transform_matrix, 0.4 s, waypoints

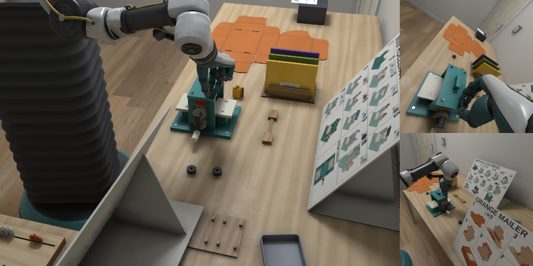R 542 -410 136, 0 0 -100, 52 86 0, 15, tips 15 30 124, 24 60 125, 6 60 125, -10 42 56, -22 42 51. Base. Camera 522 -1348 720, -1 79 -61, 100 0 -1
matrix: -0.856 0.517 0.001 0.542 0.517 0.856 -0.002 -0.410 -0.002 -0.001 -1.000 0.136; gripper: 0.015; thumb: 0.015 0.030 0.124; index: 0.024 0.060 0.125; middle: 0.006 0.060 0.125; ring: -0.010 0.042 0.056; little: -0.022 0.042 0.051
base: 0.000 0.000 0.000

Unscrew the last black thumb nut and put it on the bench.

matrix: -0.855 0.518 -0.005 0.542 0.518 0.855 -0.003 -0.410 0.003 -0.005 -1.000 0.146; gripper: 0.001; thumb: 0.016 0.045 0.119; index: 0.022 0.050 0.122; middle: 0.006 0.050 0.121; ring: -0.010 0.043 0.056
